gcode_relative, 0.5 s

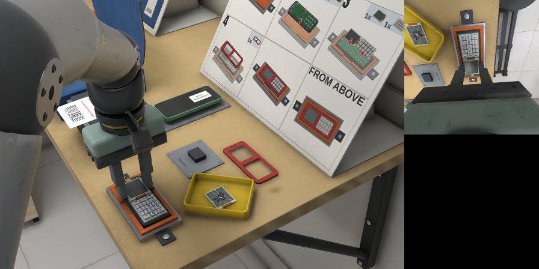R 404 397 33, 0 0 -100, -100 1 0, 33. Camera 213 -173 571, 39 69 -61, 85 -52 -5

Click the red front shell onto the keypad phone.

G91 G1 X0.0 Y0.1 Z0.0 A0.0 B0.0 C0.0 S47.8
